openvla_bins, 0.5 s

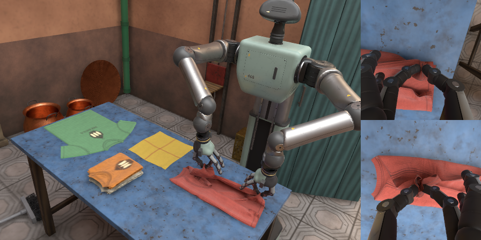R 111 206 1318, 9 82 56, 93 13 -34, 1, tips 0 -12 145, 23 78 145, 0 7 147, -23 78 145. L 346 314 1244, -2 74 68, 82 40 -41, 1, tips 0 11 145, 23 -77 145, 0 -8 147, -23 -78 145. Base. Camera 1716, 6 -87 -48

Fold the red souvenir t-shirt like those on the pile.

118 148 123 136 114 115 0 128 128 128 128 128 128 128 128 128 128 128 128 124 135 126 136 130 126 0 128 128 128 128 128 128 128 128 128 128 128 128 128 128 128
